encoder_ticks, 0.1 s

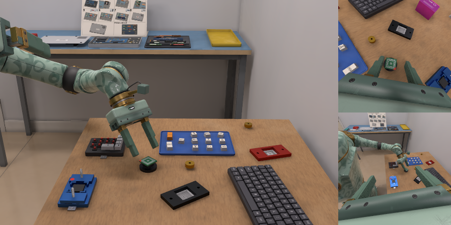R joints 69 57 14 119 -94 120 -61, 400 -266 383, 25 86 -45, 96 -16 23, 110. L joints 76 25 -60 101 -148 82 -11, 612 3 64, 39 -51 -77, -79 -62 1, 56. Torso joints 159. Base. Camera 600 -841 531, 8 91 -40, 100 -9 0
2833,2692,2207,3408,974,3409,1351,110,2917,2327,1363,3198,363,2984,1926,56,159,0,0,2048

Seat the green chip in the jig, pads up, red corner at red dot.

2832,2692,2206,3408,974,3408,1351,110,2907,2324,1361,3189,353,2969,1929,56,159,0,0,2048
